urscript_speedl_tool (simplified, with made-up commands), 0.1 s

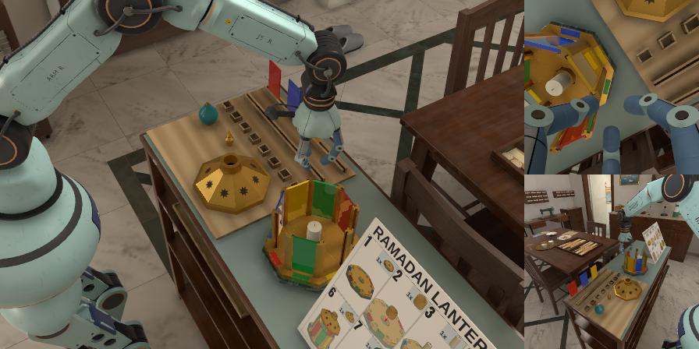R 100 863 836, -2 100 -3, 58 3 82, 30, tips 0 -23 147, 20 11 146, -20 11 146. Base. Camera 1052, -1 74 67, 100 1 0

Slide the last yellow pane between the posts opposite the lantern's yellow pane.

speedl(in_tool([0.157, 0.247, 0.004, -0.09, 0.03, 0.56]), a=5)
rq_move(202)
set_thumb([0.000, 0.000, 0.000])
set_index([0.000, 0.000, 0.000])
set_middle([0.000, 0.000, 0.000])
set_base([0.000, 0.000, 0.00])
